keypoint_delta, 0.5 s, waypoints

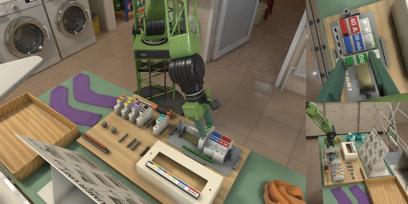R 175 608 535, 33 91 -25, -61 0 -79, 43. Base. Camera 720, -2 66 75, 100 3 0

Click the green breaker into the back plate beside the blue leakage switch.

R504528497493501495504501510 B500500500
